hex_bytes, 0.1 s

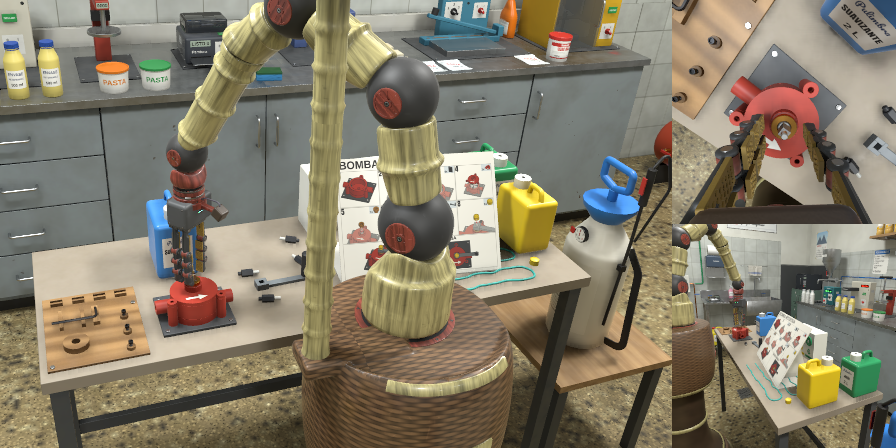R -259 899 1343, 0 100 0, 46 0 89, 44. Base. Camera 1012, 3 50 87, 100 -6 0

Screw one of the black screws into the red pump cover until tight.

81A7EB79680980A7C7E08800800800
